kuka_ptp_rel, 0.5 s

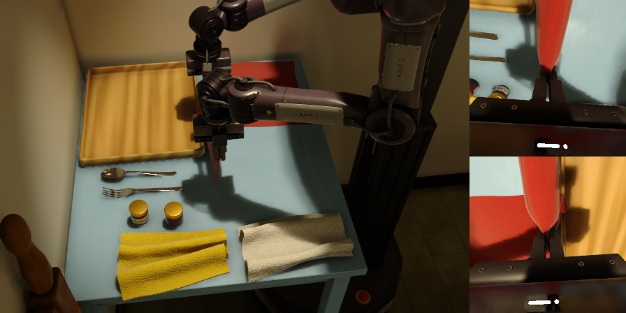R joints -15 5 -11 99 -13 -83 -64, 360 -158 98, -1 0 -100, 100 -1 -1, 5. L joints -9 6 -25 95 -18 -84 -47, 358 74 100, -1 0 -100, -100 0 1, 4. Torso joints 944. Base. Camera 421 899 1039, -8 -65 -75, -99 12 0

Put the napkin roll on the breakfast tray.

R: PTP_REL {A1 0.43, A2 -0.39, A3 0.60, A4 -0.67, A5 -0.27, A6 0.00, A7 -0.43}
R: GRIP(5.6)
L: PTP_REL {A1 0.63, A2 -0.30, A3 -0.14, A4 -0.78, A5 0.07, A6 -0.13, A7 0.00}
L: GRIP(5.2)
SET_base({forward 15.5, left -3.8, turn_left 0.00})
